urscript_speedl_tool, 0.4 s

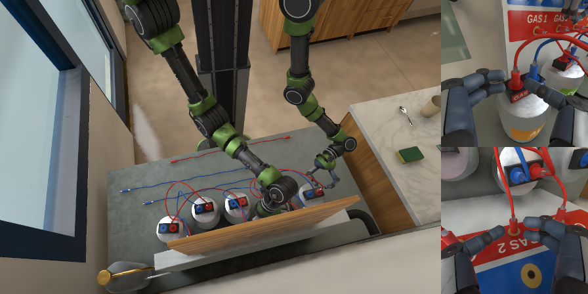R 174 974 183, 30 94 -12, 93 -26 26, 27, tips 0 -23 129, 12 21 131, -12 21 130. L 409 1041 331, -27 16 -95, -95 11 29, 27, tips 0 23 129, 12 -21 130, -12 -21 130. Base. Camera 1250, -3 89 46, 100 3 0

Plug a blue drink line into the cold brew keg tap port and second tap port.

speedl(in_tool([0.183, -0.086, -0.161, -0.05, -0.49, 0.55]), a=5) # right
rq_move(202) # right
set_thumb([0.000, 0.003, 0.000]) # right
set_index([0.000, -0.003, -0.001]) # right
set_middle([0.000, 0.000, 0.000]) # right
speedl(in_tool([0.041, 0.039, -0.166, 0.05, -0.30, 0.34]), a=5) # left
rq_move(202) # left
set_thumb([0.000, -0.003, 0.000]) # left
set_index([0.000, 0.003, 0.000]) # left
set_middle([0.000, 0.000, 0.000]) # left
set_base([-0.001, 0.000, 0.000])
